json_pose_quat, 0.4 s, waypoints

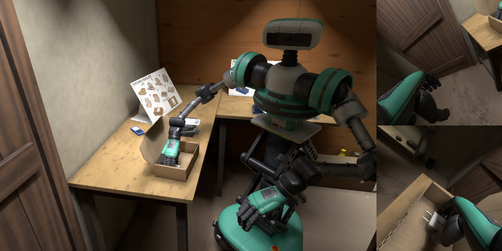R 500 -230 821, 4 3 -100, 81 58 5, 38, tips 15 16 125, 21 70 126, 4 68 125, -13 68 122, -27 65 109. L 556 283 951, 8 -4 -100, -85 52 -9, 59, tips 15 -10 124, 21 -84 125, 4 -84 125, -13 -84 122, -28 -86 109. Base. Camera 1051 601 1572, -54 -70 -46, -79 62 -1
{"right": {"position": [0.500, -0.230, 0.821], "rotation": [0.012, 0.455, 0.890, 0.020], "gripper": 0.038, "thumb": [0.015, 0.016, 0.125], "index": [0.021, 0.070, 0.126], "middle": [0.004, 0.068, 0.125], "ring": [-0.013, 0.068, 0.122], "little": [-0.027, 0.065, 0.109]}, "left": {"position": [0.556, 0.283, 0.951], "rotation": [0.027, -0.489, 0.871, -0.038], "gripper": 0.059, "thumb": [0.015, -0.010, 0.124], "index": [0.021, -0.084, 0.125], "middle": [0.004, -0.084, 0.125], "ring": [-0.013, -0.084, 0.122], "little": [-0.028, -0.086, 0.109]}, "base": [0.000, 0.000, 0.000]}

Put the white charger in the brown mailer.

{"right": {"position": [0.500, -0.230, 0.819], "rotation": [0.010, 0.456, 0.890, 0.019], "gripper": 0.057, "thumb": [0.015, 0.006, 0.124], "index": [0.021, 0.082, 0.125], "middle": [0.004, 0.083, 0.125], "ring": [-0.013, 0.083, 0.121], "little": [-0.027, 0.082, 0.109]}, "left": {"thumb": [0.015, -0.010, 0.125], "index": [0.021, -0.083, 0.125], "little": [-0.028, -0.086, 0.110]}}
